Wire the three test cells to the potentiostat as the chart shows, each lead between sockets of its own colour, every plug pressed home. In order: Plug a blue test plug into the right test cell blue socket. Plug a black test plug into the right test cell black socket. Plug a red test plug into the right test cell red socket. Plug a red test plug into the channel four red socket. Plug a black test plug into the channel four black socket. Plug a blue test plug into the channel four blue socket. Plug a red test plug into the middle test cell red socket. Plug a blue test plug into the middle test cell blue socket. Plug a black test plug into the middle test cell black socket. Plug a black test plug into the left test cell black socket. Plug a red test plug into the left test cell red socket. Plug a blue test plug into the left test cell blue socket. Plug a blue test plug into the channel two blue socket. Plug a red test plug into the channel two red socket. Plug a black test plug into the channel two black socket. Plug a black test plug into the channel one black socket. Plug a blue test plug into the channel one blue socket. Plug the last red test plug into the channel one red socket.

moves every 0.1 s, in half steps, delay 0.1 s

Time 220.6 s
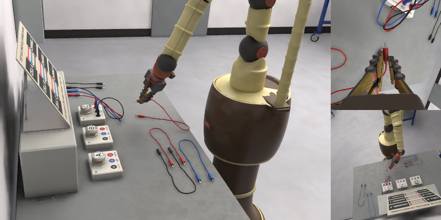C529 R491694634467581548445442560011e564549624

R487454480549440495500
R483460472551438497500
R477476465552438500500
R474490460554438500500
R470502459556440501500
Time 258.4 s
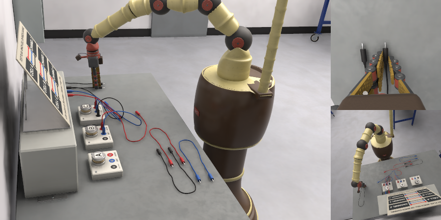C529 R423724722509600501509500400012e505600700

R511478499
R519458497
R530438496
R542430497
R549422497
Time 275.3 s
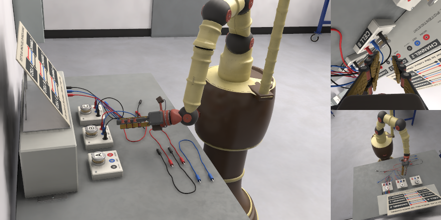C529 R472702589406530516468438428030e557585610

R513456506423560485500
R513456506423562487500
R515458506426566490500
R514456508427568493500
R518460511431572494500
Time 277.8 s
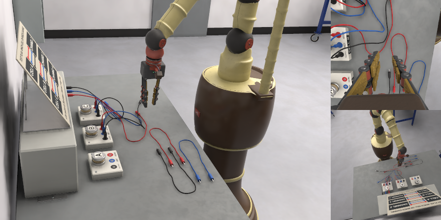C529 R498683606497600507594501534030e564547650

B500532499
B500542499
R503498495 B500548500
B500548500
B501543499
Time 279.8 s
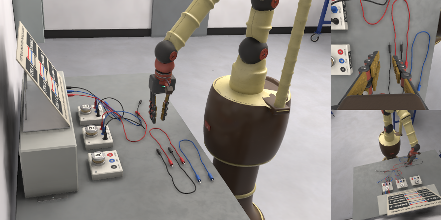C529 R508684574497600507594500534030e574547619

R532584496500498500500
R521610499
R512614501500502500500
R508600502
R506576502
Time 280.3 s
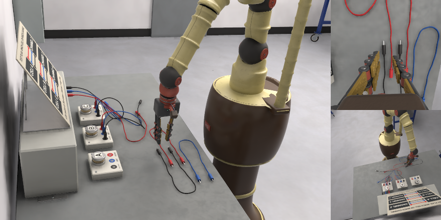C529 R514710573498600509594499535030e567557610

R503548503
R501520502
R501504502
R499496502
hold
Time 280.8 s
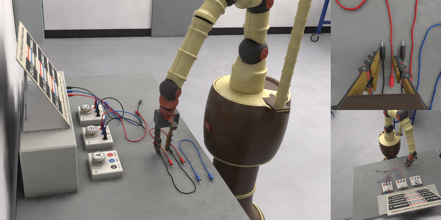C529 R515719573497600508594500535030e563564606

R498496501500500500494
R490498497500502500500
R485498494
R488498497
hold
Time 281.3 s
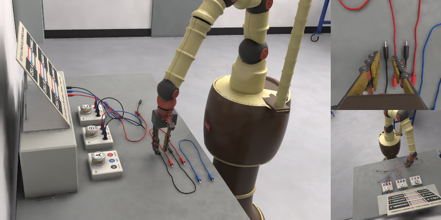C529 R512720572497600508594500534026e561565606

hold
hold
hold
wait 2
R502500501
R504502501
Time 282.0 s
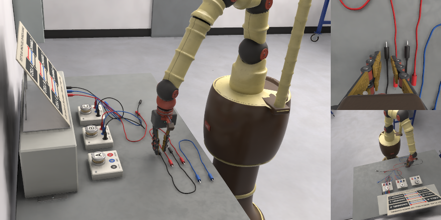C529 R512720572497600508594500534024e561565606

R504506501
R501508502
R499508502
R499506502
R501508502
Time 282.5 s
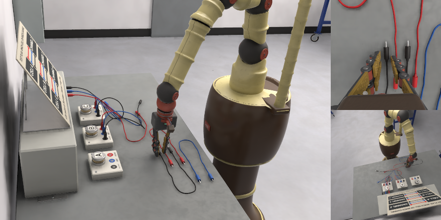C529 R512722572497600508594500534024e560567605

R501508502
R501508502
R501506502
R501496502
R503496503
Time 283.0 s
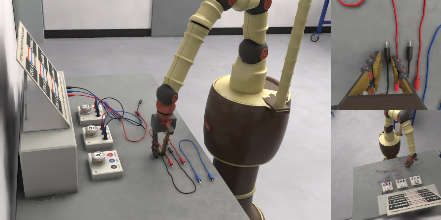C529 R512724572497600508594500534023e559568604

hold
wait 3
R501496502500500500476
hold
hold
hold
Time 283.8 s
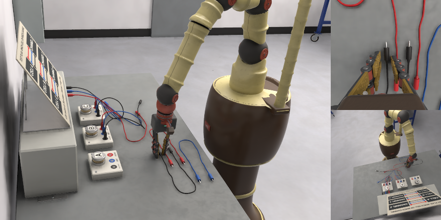C529 R512724572497600508594500534024e560568604

hold
hold
hold
hold
hold
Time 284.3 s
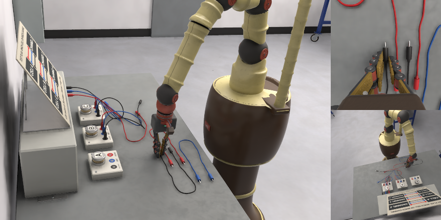C529 R512724572497600508594500534012e559568604

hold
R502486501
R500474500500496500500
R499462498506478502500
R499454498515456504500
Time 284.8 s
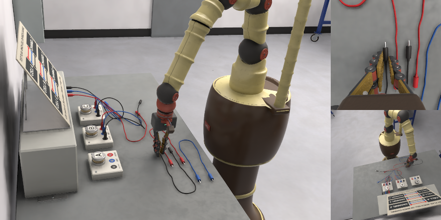C529 R512722572497600508594500535012e561567605

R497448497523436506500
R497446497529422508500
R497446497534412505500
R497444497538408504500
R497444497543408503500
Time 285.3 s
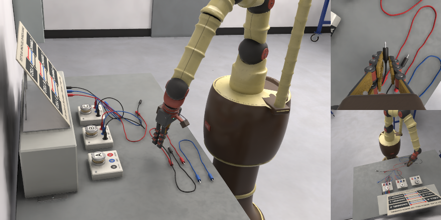C529 R511709570482596523556491582013e569561602

R495442497545410502500
R493444494547412502500
R494444492549414501500
R493444488553416502500
R492446485557418503500
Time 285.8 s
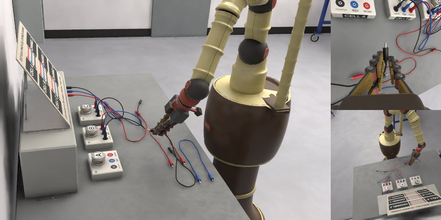C529 R509694569455583535479453586012e578556599

R489452478561422504500
R487458472563424504500
R481474464565424505500
R478490459566426507500
R474502458570430510500
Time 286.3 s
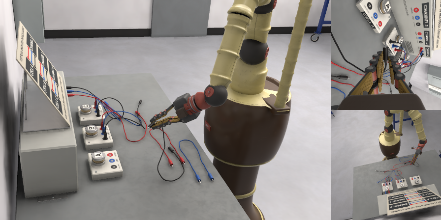C529 R505683561428562532439422514012e584556594

R471508461571434513500
R468514466573438515500
R464516472574440518500
R461520477575444520500
R460520479574450524500
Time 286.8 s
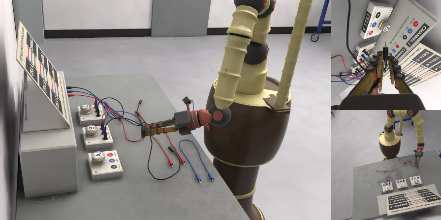C529 R496686550408536515464437431012e580567583

R461522483572456525500
R461524483566462526500
R460526487554470523500
R459528489540478519500
R461530490522488510500
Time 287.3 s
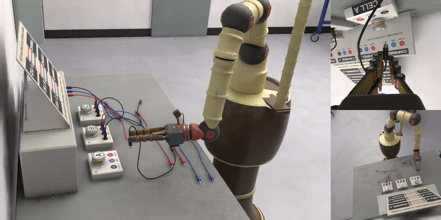C529 R485692544401513493505491401012e570583575

R465534491508498502500
R469536492500502500500
R472538495
R478536498
R484532500
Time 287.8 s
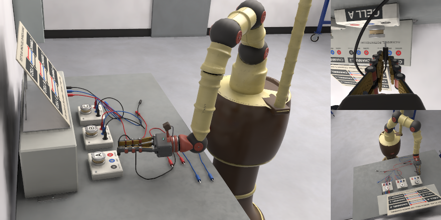C529 R475702540401509490510501400012e562595572

R492524500
R496516499
hold
R499500502
hold
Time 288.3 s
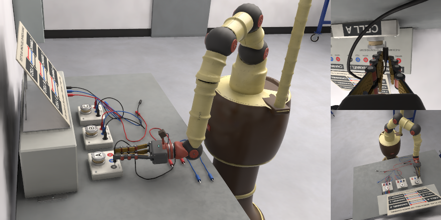C529 R473708539401509490510501400012e559601571

hold
hold
R499500504501502502500
R497502503505502503500
R498506501
R499506502
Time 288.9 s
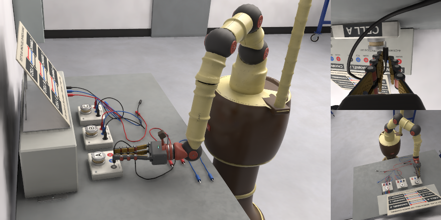C529 R472709540401508491509503400012e559603570

R501504502
R501504502
R501506502
R501508502
R501510504
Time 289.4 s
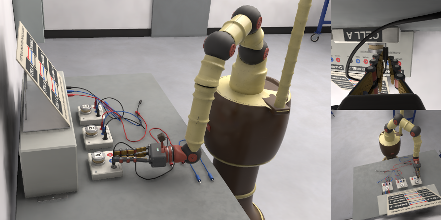C529 R472711539401508491509504400012e558605570

R501510504
R501512504
R503510505
R503514505
R503516505
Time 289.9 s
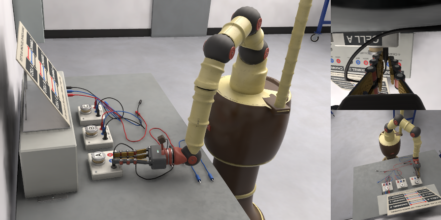C529 R472713539401507491509503400012e558608569

R501518504
R501518504
R503520505
R503524505
R499498502501500496500
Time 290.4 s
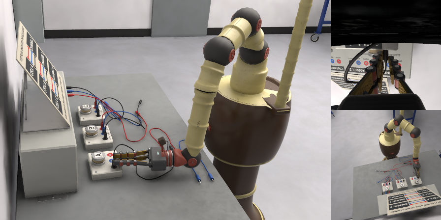C529 R472715539401505492509503400012e557610568

hold
R501494504
hold
hold
hold
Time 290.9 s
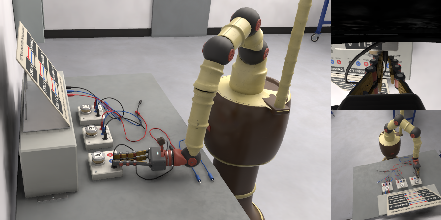C529 R472715539401507491509503400012e558609569

R503494505501498498500
hold
hold
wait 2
R501496502500500500500
hold
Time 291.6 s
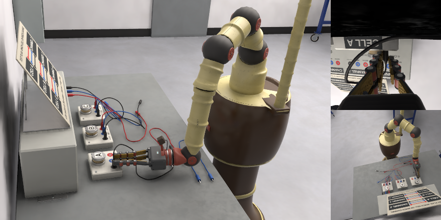C529 R472715539401508490510503401012e557608569

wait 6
R501496502500500500511
hold
hold
hold
hold
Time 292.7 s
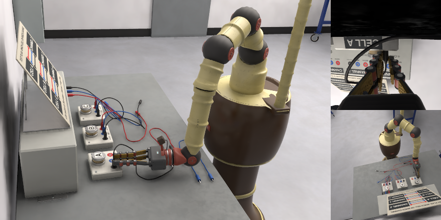C529 R472715539401508490510503401012e557608569

hold
hold
hold
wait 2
R517488505500500500507
R535478507
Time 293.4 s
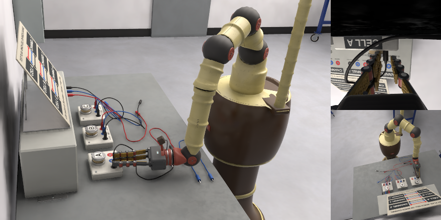C529 R472715539401508490510503401023e557608569

R547466509498506493500
R551458510496514484500
R548444507494524476500
R544434508492530469500
R535424507488534466500
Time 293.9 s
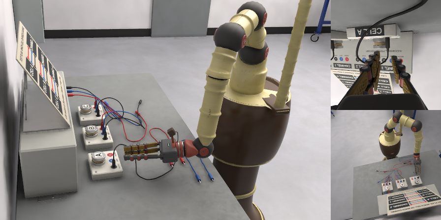C529 R483706541402518499501501400030e567593569

R528422510487536463500
R530424512487538463500
R538430519485536463500
R551442526483534462500
R561454535481534462500
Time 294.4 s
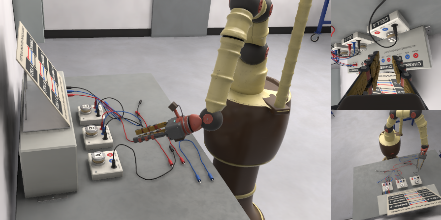C529 R493688544417550524469493405030e577565579

R568472541481534462500
R571486544481532464500
R571498544478530465500
R571506546476530465500
R569516543476532465500
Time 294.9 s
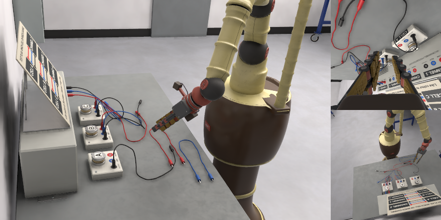C529 R511682554446578531441491420030e581548593

R566528540474532466500
R559544536473530468500
R551554532471530469500
R541564524471530469500
R532570519468530471500
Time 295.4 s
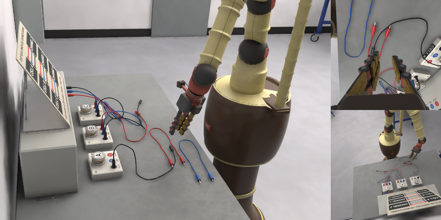C529 R528692563478596520419494441030e580543602

R527574516469530475500
R521574514473528478500
R516566510476522483500
R507556506480518489500
R503542505489510495500
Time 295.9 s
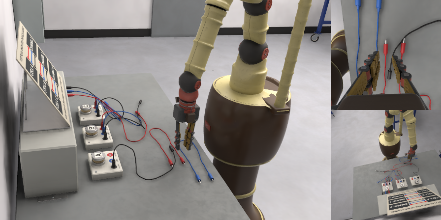C529 R534712566501600497407500464030e567549603

R501528502
R501514502
hold
hold
hold
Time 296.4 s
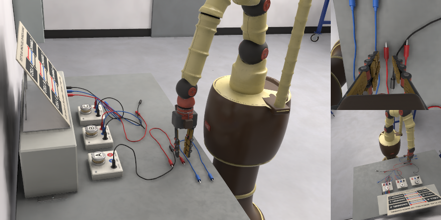C529 R535719567503600493405501468030e563554601

R501498502498502499488
R499500502498502501500
R499500504
hold
hold
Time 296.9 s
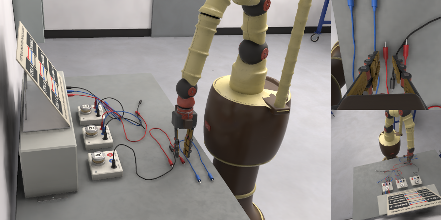C529 R534720567503600491405500469030e563555602

hold
hold
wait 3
R502498501
R502502501
R501504502
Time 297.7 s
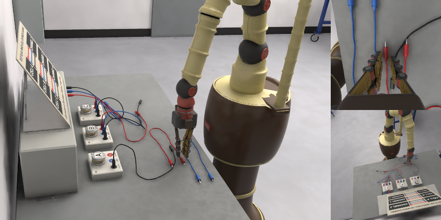C529 R534720567503600491405500469018e563555601

R501506502
R499508502
R501508502
R501508502
R501508502
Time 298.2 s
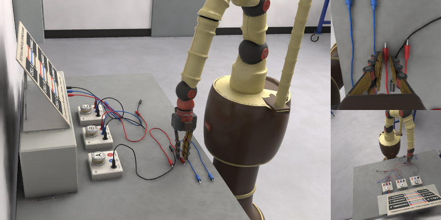C529 R534722567503600492405500469018e562557600

R501508502
R501508502
R501506502
R501496502
hold
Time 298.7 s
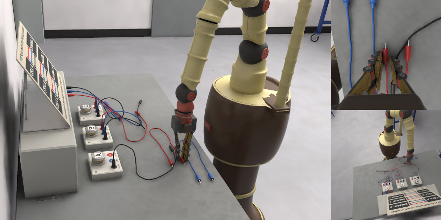C529 R534724567503600492405500469018e561558599

hold
hold
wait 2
R501498502500500500482
hold
hold
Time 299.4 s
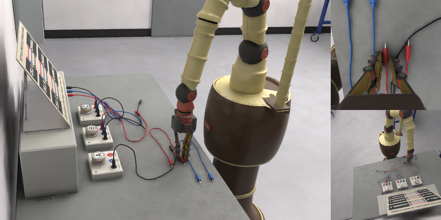C529 R534724567503600492405500469018e561558599

hold
hold
hold
hold
hold
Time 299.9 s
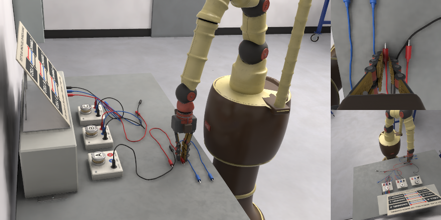C529 R534724567503600492405500469012e561558599

hold
hold
hold
hold
R499478502
R497460503502500501500
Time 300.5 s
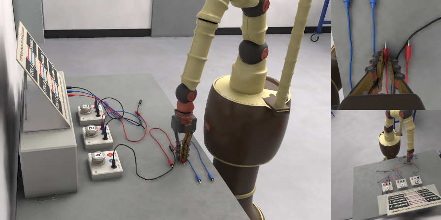C529 R534724567503600492405500469011e561558599

R495442505509494506500
R495432505517486513500
R493422502524478519500
R491418504531472523500
R486414505533468530500
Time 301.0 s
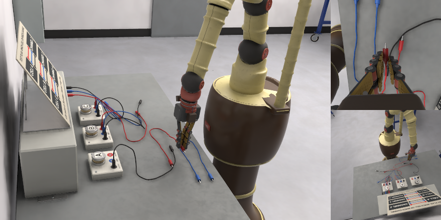C529 R533707567493600505410496457011e570548602

R484412504534466534500
R484412504532466535500
R482412504532468535500
R474416505529470537500
R462424504529470539500
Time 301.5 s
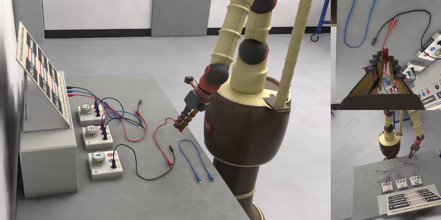C529 R528685568460588526430489429011e586540605

R444444508526472540500
R429468510526474540500
R421496510525474540500
R421516508522472541500
R424528505522468543500
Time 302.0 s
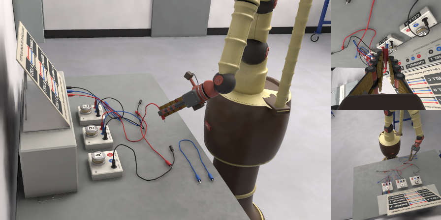C529 R511676570426561530454488412011e587544601

R427530501520466543500
R428532497518464540500
R430534492516462540500
R432536484515460537500
R433536478512460532500
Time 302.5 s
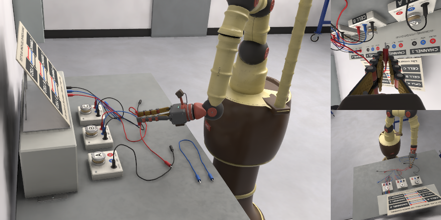C529 R490685569404525511487495401011e575565588

R436538475510466525500
R441542474507474520500
R445548475505486512500
R450552478
R461552483
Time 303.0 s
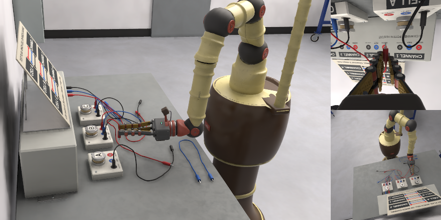C529 R473697561401507491509502400011e557588584

R472548488
R483538495
R490528499
R498514501
R501504502
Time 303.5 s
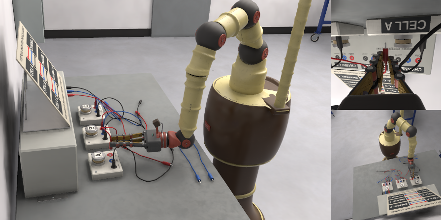C529 R466708558401507490510502401011e551600581

R501498502
hold
hold
hold
hold
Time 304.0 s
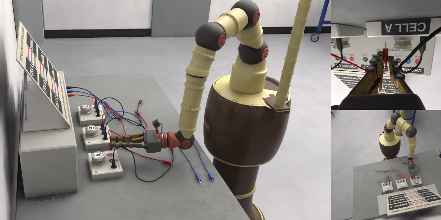C529 R466708558401508490510502401011e551601581

hold
hold
R501498502499500502500
R499502504501500502500
R499506504501500502500
